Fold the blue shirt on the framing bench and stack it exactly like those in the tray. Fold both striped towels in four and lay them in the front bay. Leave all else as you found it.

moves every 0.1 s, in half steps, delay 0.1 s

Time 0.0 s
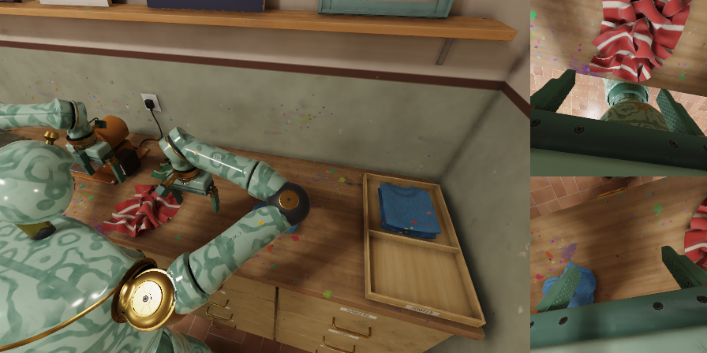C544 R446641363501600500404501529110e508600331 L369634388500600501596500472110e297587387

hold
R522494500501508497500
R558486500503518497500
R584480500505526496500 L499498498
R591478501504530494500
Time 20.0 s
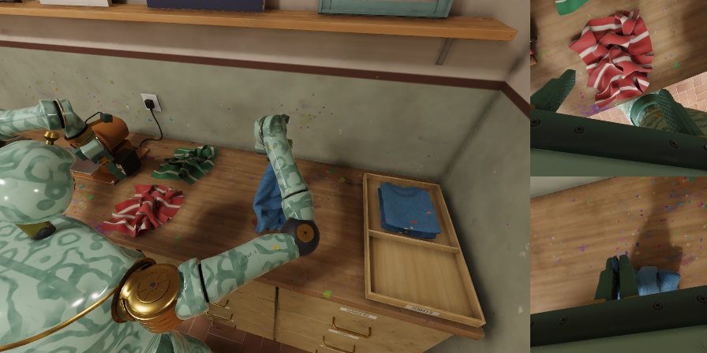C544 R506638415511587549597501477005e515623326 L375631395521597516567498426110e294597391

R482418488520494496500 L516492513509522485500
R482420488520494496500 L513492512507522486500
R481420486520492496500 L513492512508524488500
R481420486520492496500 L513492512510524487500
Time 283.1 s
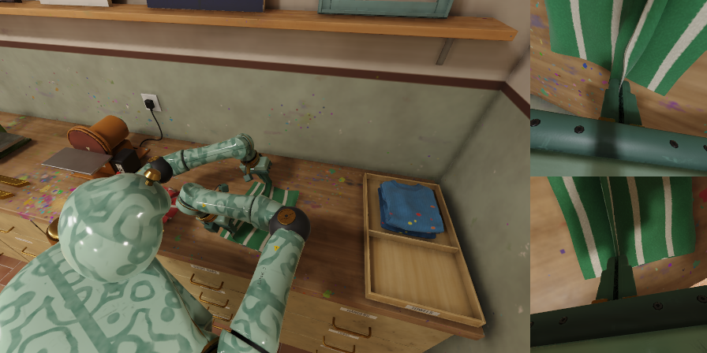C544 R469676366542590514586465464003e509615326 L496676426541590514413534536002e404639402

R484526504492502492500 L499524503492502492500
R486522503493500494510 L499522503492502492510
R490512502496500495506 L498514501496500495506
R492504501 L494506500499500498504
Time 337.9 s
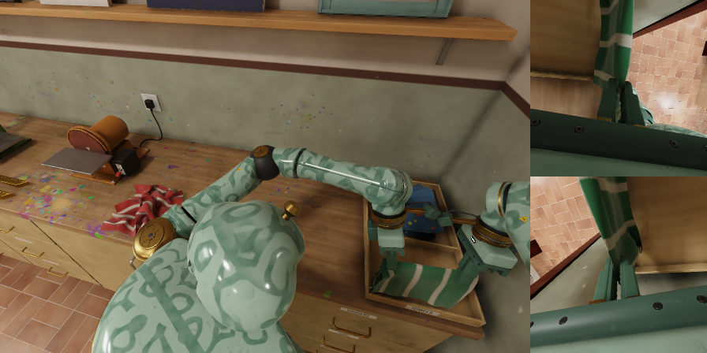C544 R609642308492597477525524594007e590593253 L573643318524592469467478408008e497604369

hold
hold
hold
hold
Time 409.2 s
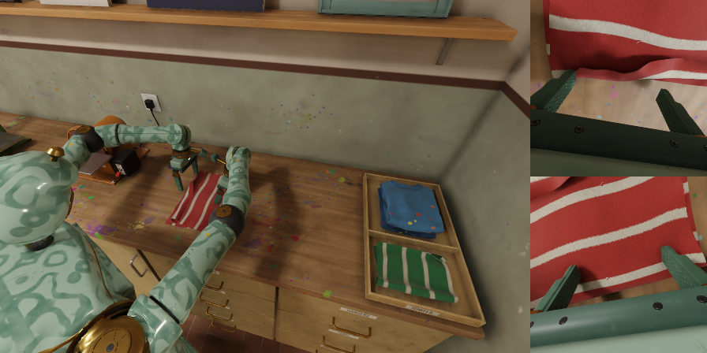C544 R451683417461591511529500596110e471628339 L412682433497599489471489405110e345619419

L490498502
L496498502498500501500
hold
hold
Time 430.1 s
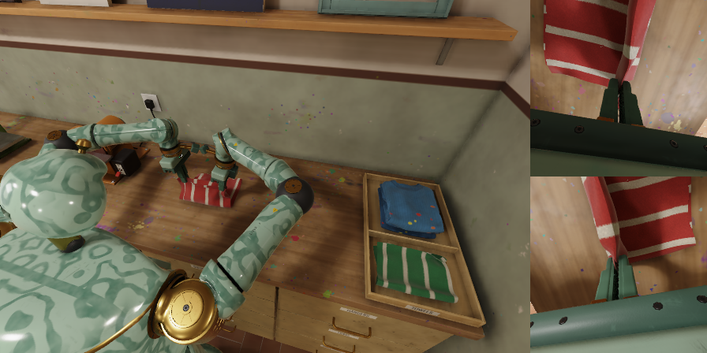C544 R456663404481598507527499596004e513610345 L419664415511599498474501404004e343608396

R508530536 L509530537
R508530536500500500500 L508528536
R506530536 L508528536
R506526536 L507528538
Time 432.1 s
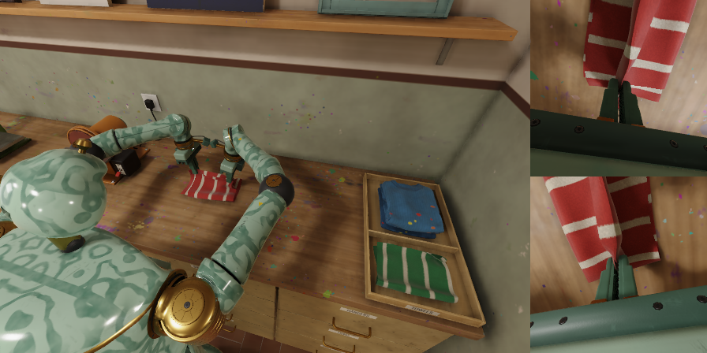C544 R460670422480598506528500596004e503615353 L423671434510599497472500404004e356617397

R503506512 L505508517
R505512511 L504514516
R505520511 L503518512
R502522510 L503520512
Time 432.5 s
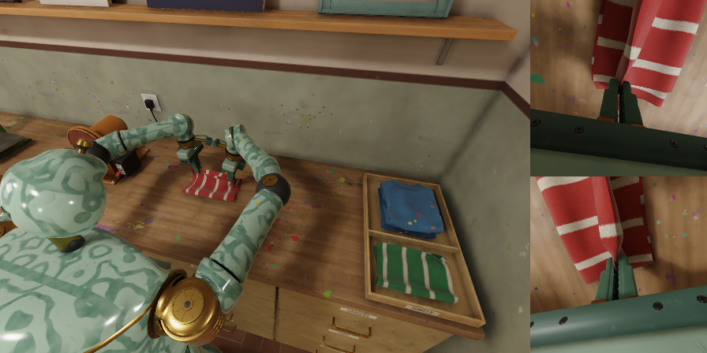C544 R461672424480598506528500596004e500616355 L424673438510599497472500404004e360619397

R501516508 L501516508
L502508504
hold
hold
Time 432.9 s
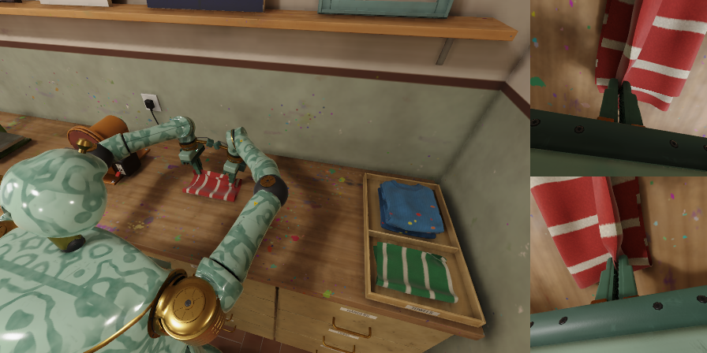C544 R461675426480598506528500596004e499618356 L424676440510599497472500404004e361621397

hold
hold
hold
L499496498
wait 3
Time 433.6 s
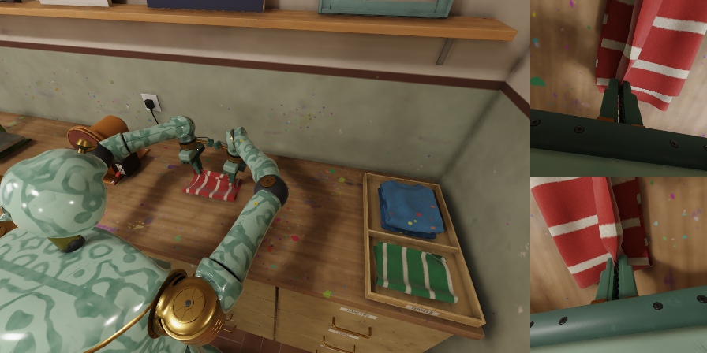C544 R461675426480598506528500596004e499618356 L424676439510599497472500404004e361621397

R500504500 L501504502
R501510502 L502508506
R501512502 L504512509
R501512502 L502512510
R501512502 L503512507
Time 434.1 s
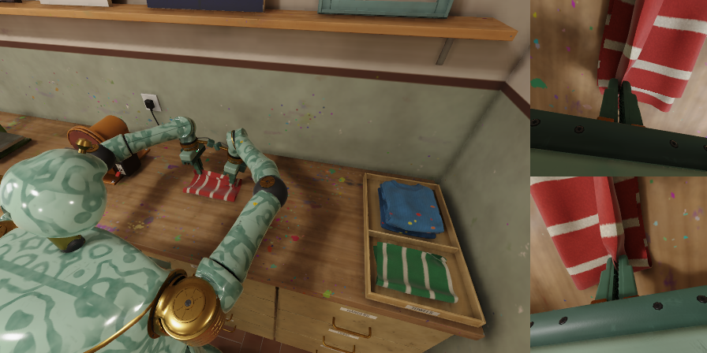C544 R461677426480598506528500596004e499619356 L425677441510599497472500404004e363622397

R501512502500500500513 L503510507500500500512
L502506504
R499502498 L500502500
hold
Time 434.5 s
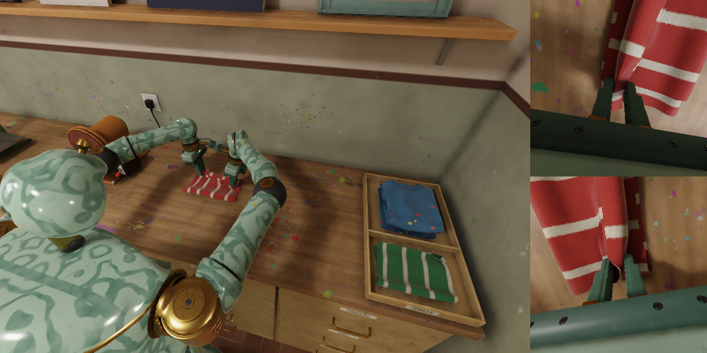C544 R461679427480598506528500596017e498621356 L425680442510599497472499404016e366624396

R499498498500500500517 L499498498500500500517
R499500498
R498500496500500500517 L499500498500500500517
hold
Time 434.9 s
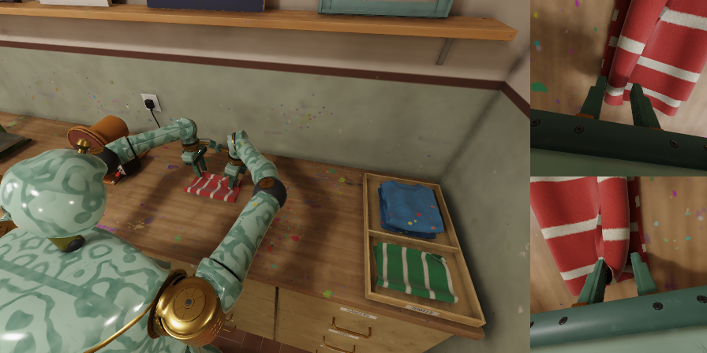C544 R461679427480598506528500596034e498621356 L425680442510599496472499404033e366624396

hold
hold
hold
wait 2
R498482496 L498486496
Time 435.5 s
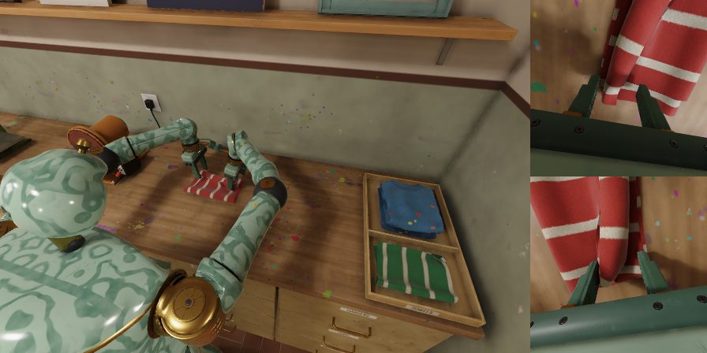C544 R461679426480598506528500596051e499621356 L425680442510599496472499404050e365624396

R500466494 L498472496
R500454494 L498462496
R497458493500500500483 L500466494500500500483
R494476485 L501480487501500497500e484480502
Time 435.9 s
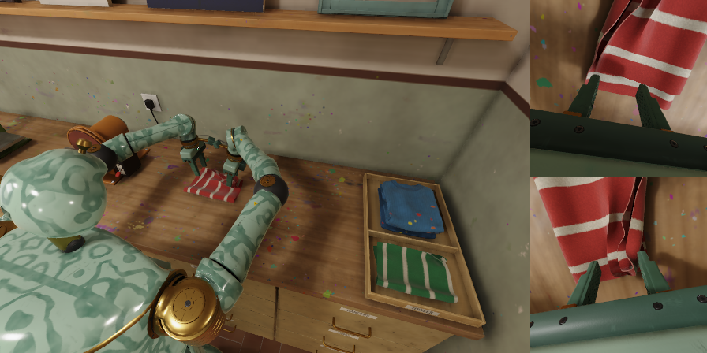C544 R461673426480598506528500596051e499618356 L425674442510599497472500404049e365622396

R487494475503502501468 L502494480503500497481e474490506
R485502469505502502500 L504500472503500497500e470496506
R487504469503500503483 L506502472501500497483e473500502
R488502470503500503500 L504500472500500496500e476498504
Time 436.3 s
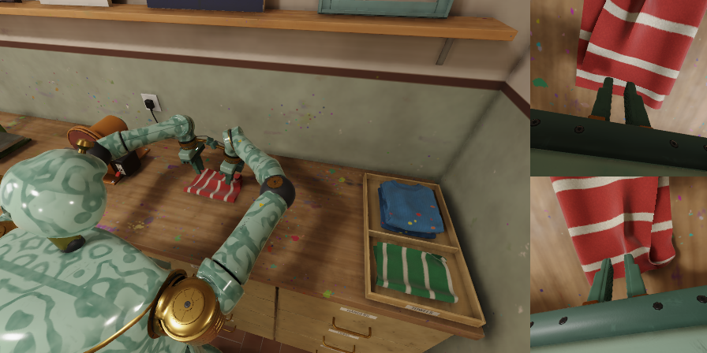C544 R459671421479597508529498596002e503616353 L426673437512599499472502404002e360619397

R486506471503500503500 L503504475500500496500e477500503
R490528480 L504524483
R496546491 L505542496
R500538500 L504536500
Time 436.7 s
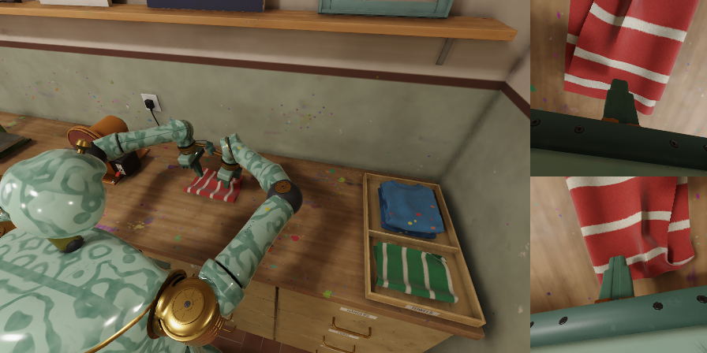C544 R457674416478597510529496596000e508618350 L426675434514599499472503404000e356620398

R500514500
hold
hold
R498490505500500500510 L487490490500500500513
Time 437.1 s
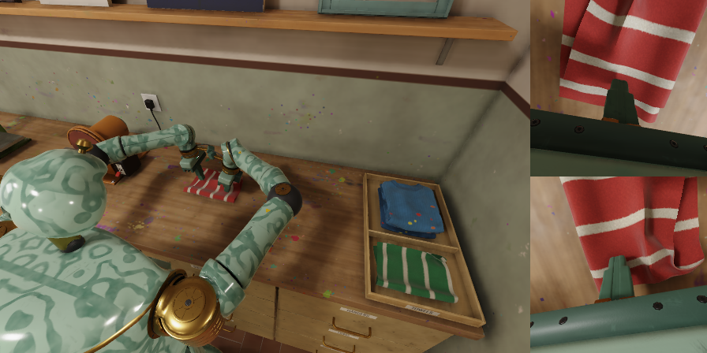C544 R457679416478597510529497596000e508620351 L427680434514599499472503404000e357623398

R495482513497500499520 L475480482500500500525
R491476515 L467474477
R490478517497500497520 L469476476500500500511
R489488522 L470484475499500498500
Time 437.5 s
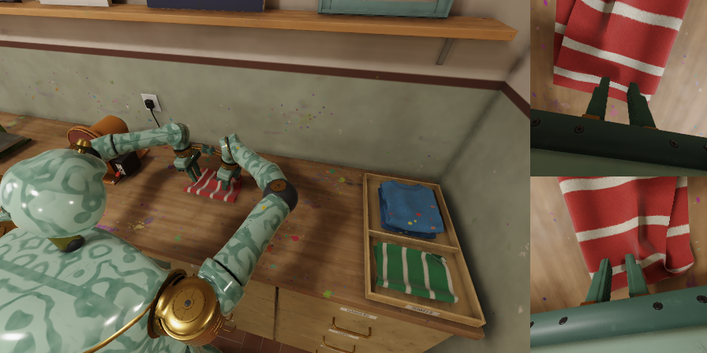C544 R456675419478597509529498596035e505619352 L422676430515599499472503404036e351620398

R485498528497498499520 L472490473500500496510
R484502530497498499500 L472494473500500496500
R484504530 L474494474500500496500
R491512519499500498500 L484496483
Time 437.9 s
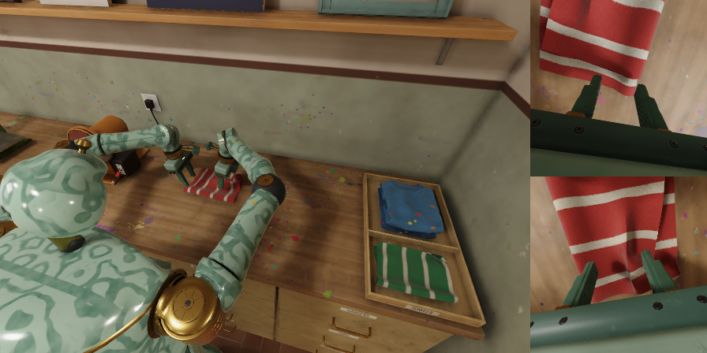C544 R453675424479598506529500596060e498618356 L417674426517599500472504404046e341619398

R496522506
R499526498
R499526498
R499526498
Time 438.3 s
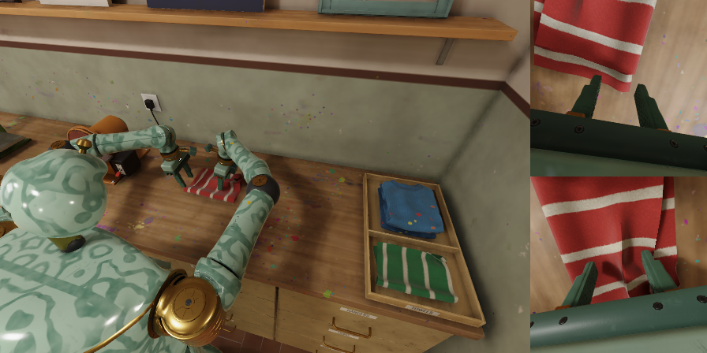C544 R452679426480598505529501596060e494621358 L415674424518598500472505404046e338619398

R499526498500500500507
R501516502 L499500498
R502508506500500500508
R502508510
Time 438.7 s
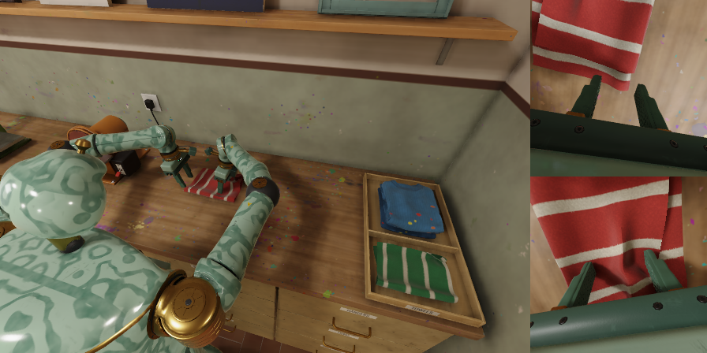C544 R452683427480598506529500596074e494623359 L415674423518598500472505404046e338619398

R504508509498500501507
R503508507
R503508507497500499507
R503510507
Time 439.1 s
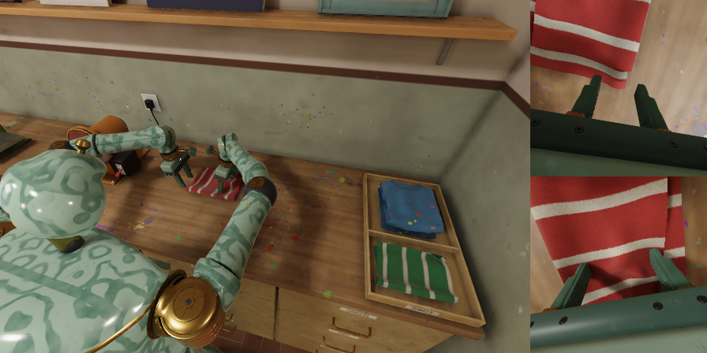C544 R452683428480598506529500596080e492623359 L415674423518598500472505404046e338619398

R503510507496500502508
R503510507496500502500
R505510507
hold
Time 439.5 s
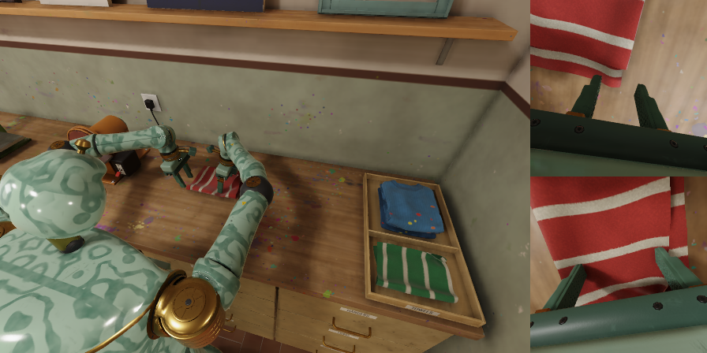C544 R452683430480598505528501596094e490623360 L415674423518598500472505404046e338619398

R501510502
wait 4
L501500502
hold
L501502502
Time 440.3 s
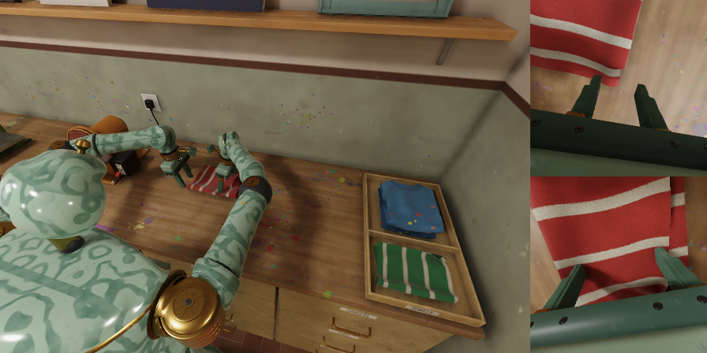C544 R453683431480598505528501596094e489623361 L415674423518598500472505404046e338619398

hold
hold
hold
R502496499498500501500
R502480499
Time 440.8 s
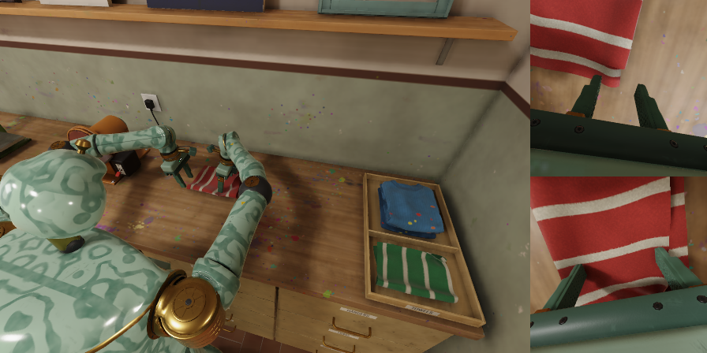C544 R453683431480598505528501596094e489623361 L415674423518598500472505404046e338619398

R500468500500500500500
R500462494502500499490
R508470473503500497484 L508496499501500497500
R517482452501502493478 L517498499500500494500
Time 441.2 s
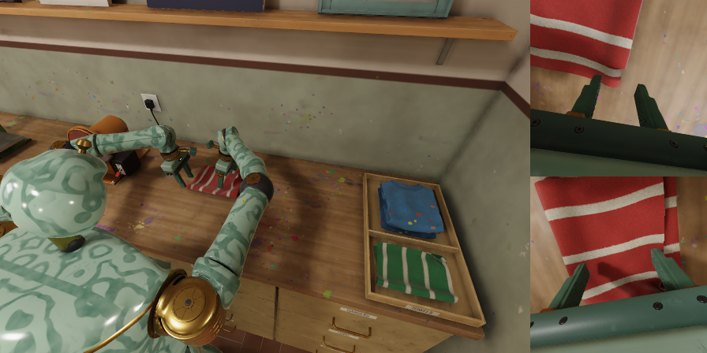C544 R453677430481598506528500596078e490620360 L415674424518598500472505404046e338619398

R523488441501502493500 L523498499498500494500
R520488438501500493484 L523498497498500494500
R520488438501500491500 L523496497498500494500
R519488442501500491500 L519498499500500494500
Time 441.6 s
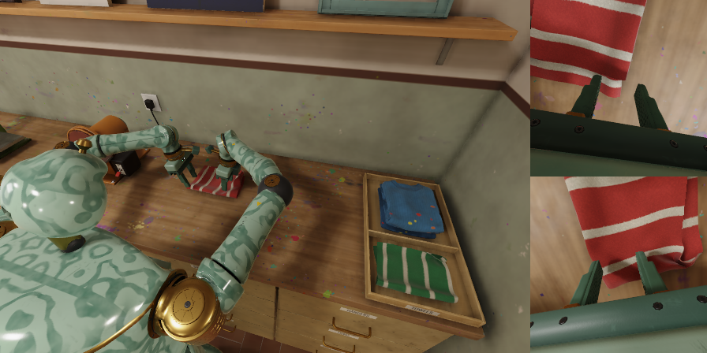C544 R457674420485599508529497596046e502616354 L419674424522598498473505404046e340620398

R514492462 L513498499
R507498484499500498500 L504500500499500498500
hold
hold
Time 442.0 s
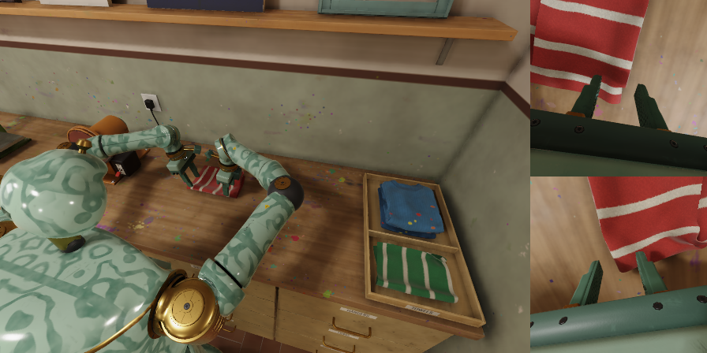C544 R460673412489599509529495596046e508613349 L422674424524597498473505404046e342621398

R499498498 L499498498
hold
L500498496
L500498496
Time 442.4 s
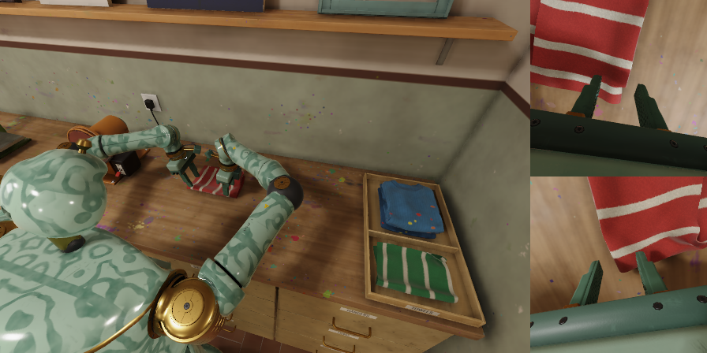C544 R460673412489599508529495596046e508613350 L422674424524597498473505404046e342621398

hold
L499498498
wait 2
R505520507500498496500 L507518501500496500500
R509538511499496492500 L512536504500494500500
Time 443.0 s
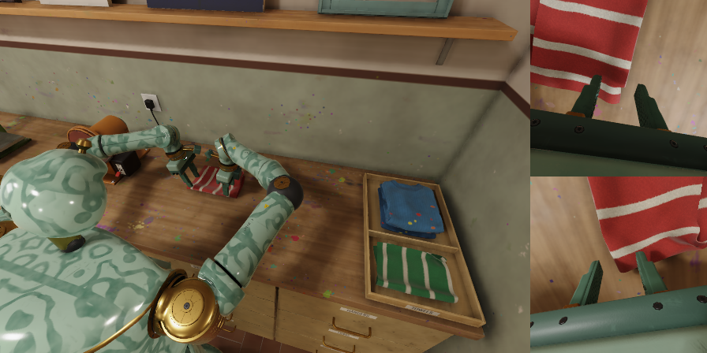C544 R460673412489599508529495596046e508613350 L422674423524597498473505404046e342621398

R508538510498496494500 L512538502
R503526503 L504526500
R499518498 L499518498
R499518498 L499518498e497504499
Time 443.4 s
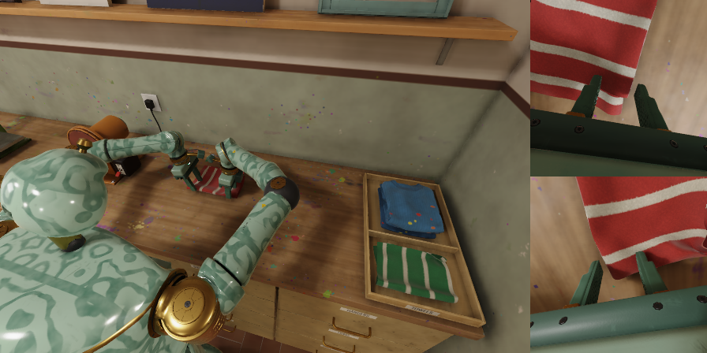C544 R461680414493599507527495596046e506616351 L424680424524597498475504403046e344624398

R500520500 L500520500
R500518500 L500516500
R499510498 L499510498
hold
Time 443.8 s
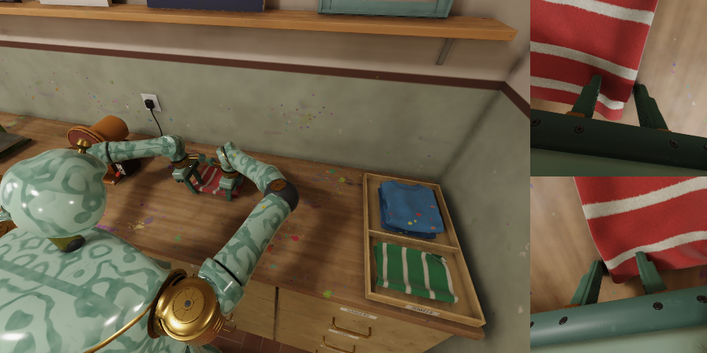C544 R461683414493599507527495596046e506618352 L424684424524597498475504403046e344626398

hold
hold
R500508500500500500493 L501502502500500500493
R502508504500500500487 L502502504500500500487
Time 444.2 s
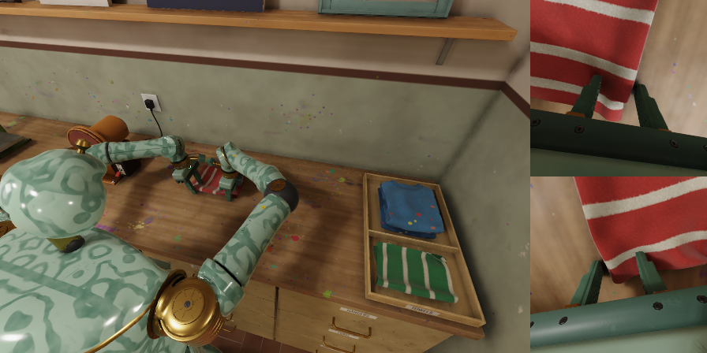C544 R461683414493599507527495596045e506618352 L424684424525597499475505403045e344626398

R502506504 L502504506
R502508506498500501490 L500504506498500501490
R503508507498500501490 L500502506498500501490
R503508507498500501493 L501504508500500500495
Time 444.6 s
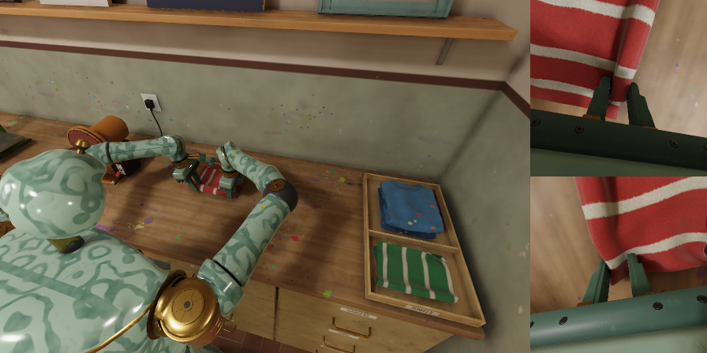C544 R461683415493599508527494596025e505618352 L424684425525597498475505403024e344626398

R502508506 L503504507
R503510507500500500491 L501504508500498500490
R503510507 L501504508500498500490
R505510507499500498493 L502504510500500500492
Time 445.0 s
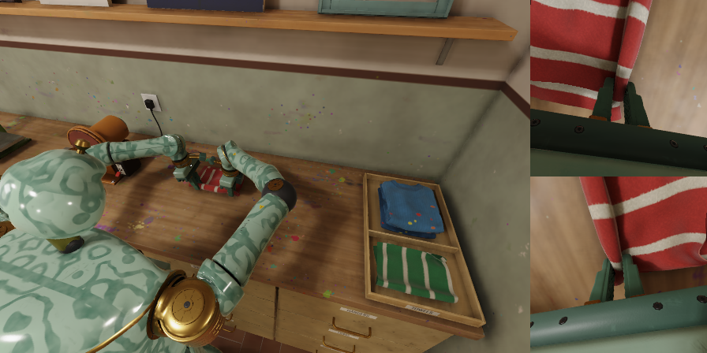C544 R461683416493599508527494596014e504619353 L425684426525597499476505403015e345626398

R505510507497500499493 L502504510
R505510507 L499506509499500503493
R505510507 L499504509501500502493
R505510507500500500500 L499504509500500500493
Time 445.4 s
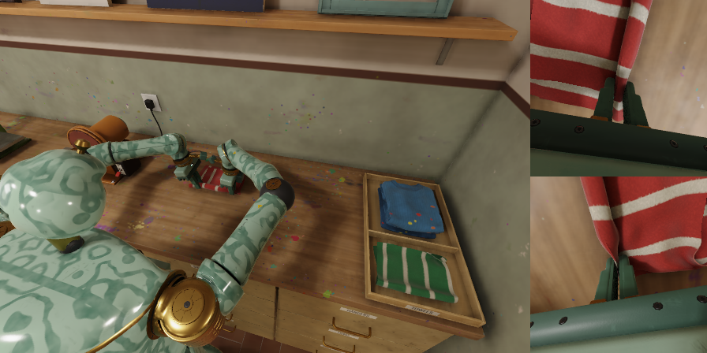C544 R462683418493599507527495596005e503619353 L425684427525597498475505403013e346627398

hold
hold
hold
R506500504 L500496504
R505492507 L500488506499500503500
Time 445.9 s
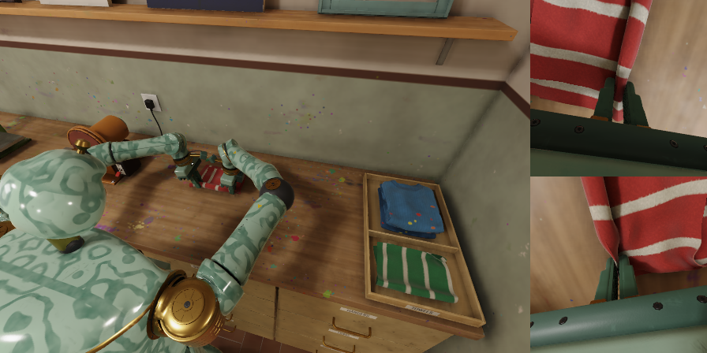C544 R462683418493599507527495596005e503619354 L425684428526597498475505403013e346627398

R505486507498500501500 L501482508
R503480503 L502478506
R502476504 L502476504498500501500
R502474506497500499500 L500476504
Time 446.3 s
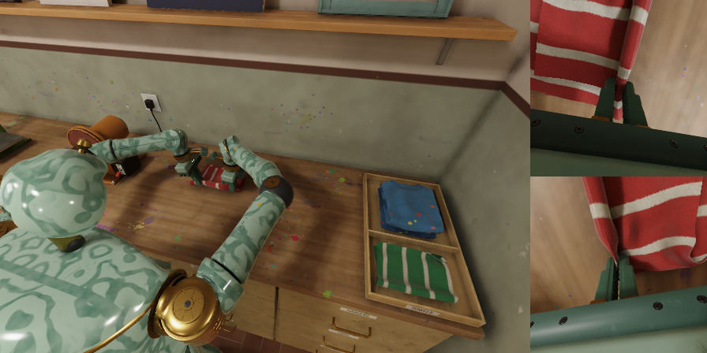C544 R463680420492599506527496596005e502617354 L426681429525597498475504403012e348625398

R503460514 L503462514497500499500
R507444521495500498500 L507444521496500500500
R508434525495500498500 L508432525496502500500
R510432524495500498500 L507432523496502500500
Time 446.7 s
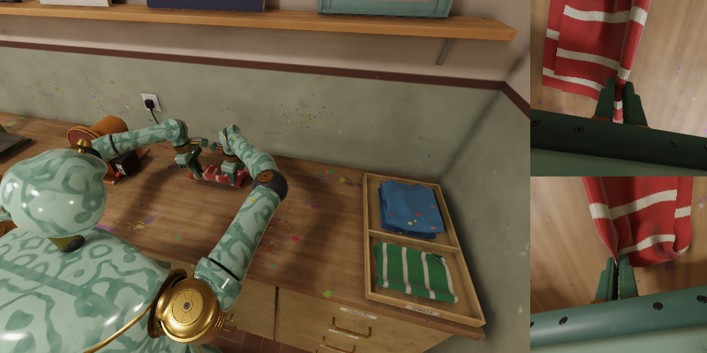C544 R463671423493600503527499596005e499613355 L427672433525597495475501403012e351622398

R510432520 L506430519497500499500
R508428514498500496500 L505428513499500498500
R508426510 L506426508499500498500
R510430504498498496500 L508430503499498498500
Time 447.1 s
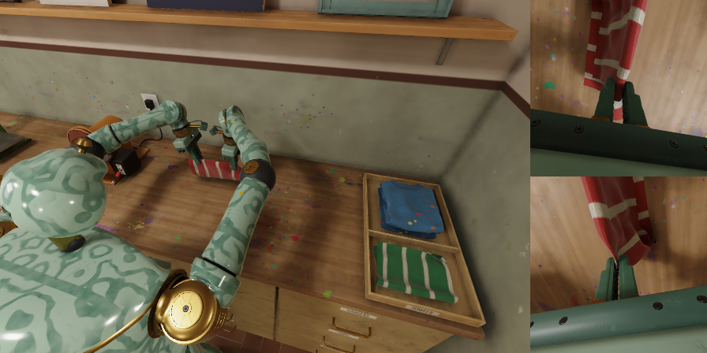C544 R465659427493600502527500596005e491606357 L428659436526596493474500403012e357615397

R524450490497492497500 L522450480497494497500
R539470473497486497500 L537470454495488498500e506472493
R548482463495482498500 L547480440495484498500
R550482460494482496500 L550480436495484498500
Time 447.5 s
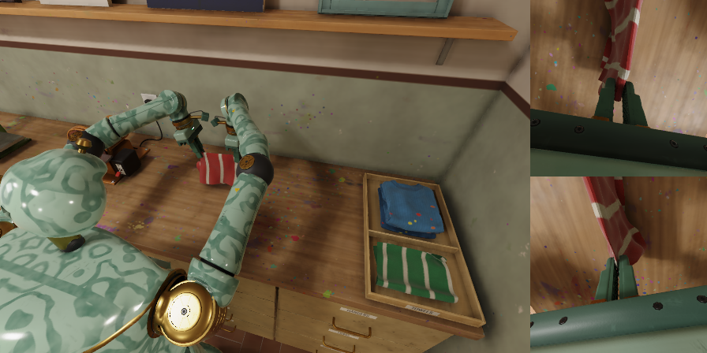C544 R471647424496600499520502598004e490600356 L434648432528596492480498402012e360609395

R547480461492482497500 L547482435493484499500
R547482461492482497500 L545482436493484499500
R547482461493482499500 L546482438492484497500
R549482461495482498500 L548480437494484496500
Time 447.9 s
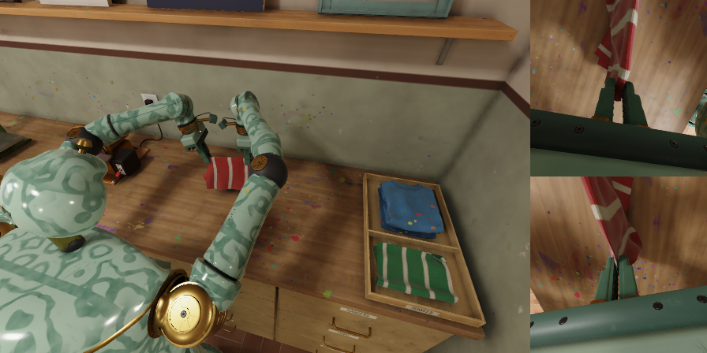C544 R481644416498600494507506600004e497596351 L444644419530595492492494401012e362604394

R547480461494482496500 L548480437495484498500
R547480461492482497500 L545480436493484499500
R547480461492482497500 L546480438492484497500
R549482461492482497500 L546482438494484496500
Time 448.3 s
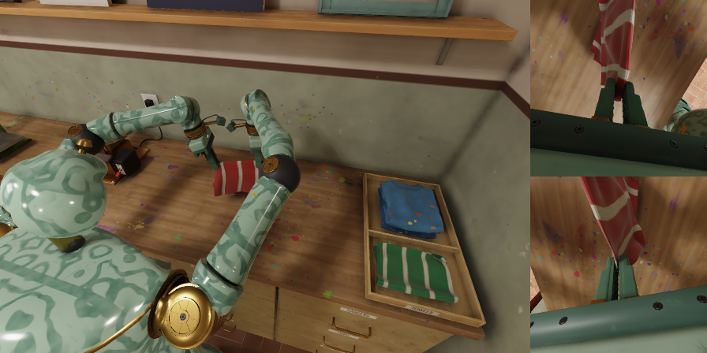C544 R490640409500599490494510599004e504593345 L454640406533594491503490401012e367600391

R549482461494482496500 L546482438495484498500
R549480462494482496500 L546480438495486498500e531472476
R548480463492482497500 L546480438493484499500
R546482464493484499500 L543482441495484498500
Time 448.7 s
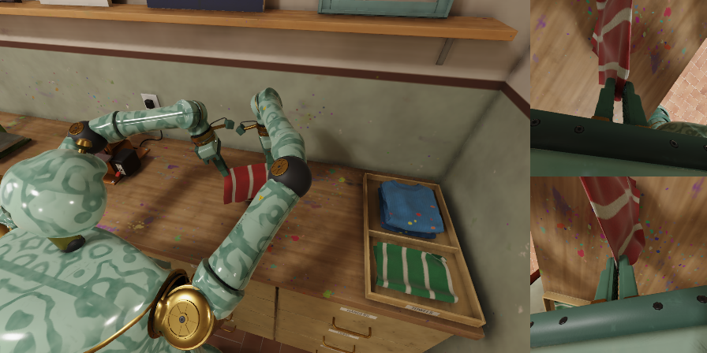C544 R499637402504599486483514597004e508589338 L463637395535593492513486402012e373596388

R529490477497490497500 L526490463
R514496492 L509494485497498499500
R503498501499500498500
hold
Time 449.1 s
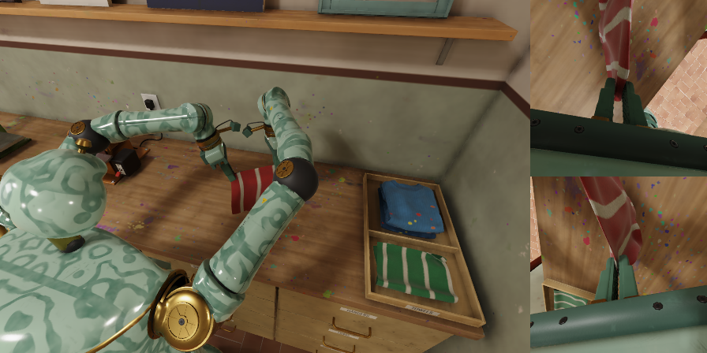C544 R505635397506598484475517595005e511587335 L469635387537592492520483403012e378593384

hold
hold
hold
hold
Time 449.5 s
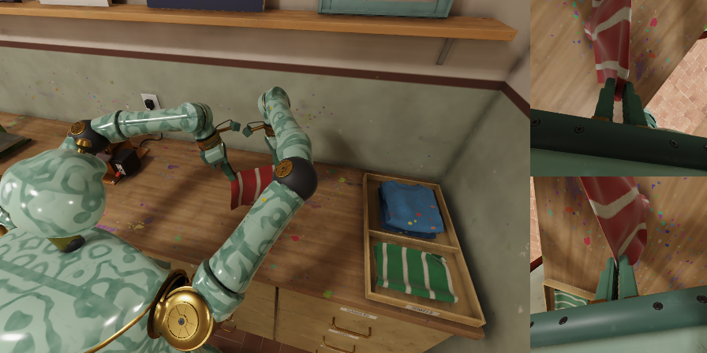C544 R505635397505598483475518595005e511587335 L469635387537592491520483403012e378593384

hold
hold
hold
hold
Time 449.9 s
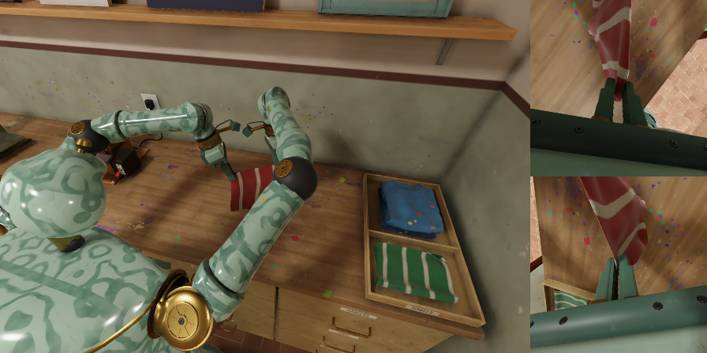C544 R505635397505598483475518595005e511587335 L469635387537592491520483403012e378593384

hold
hold
hold
hold
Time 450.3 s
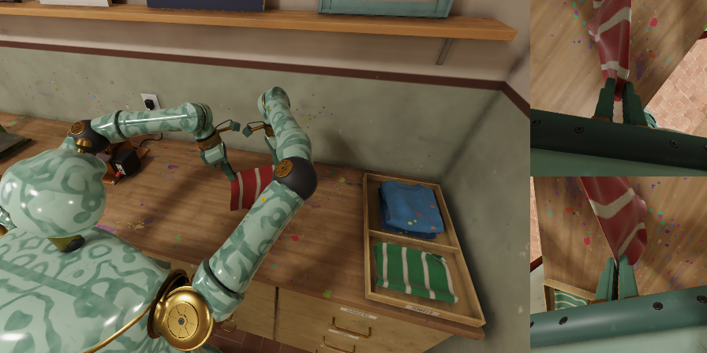C544 R505635397505598483475518595005e511587335 L469635387537592491520483403012e378593384

hold
hold
hold
hold
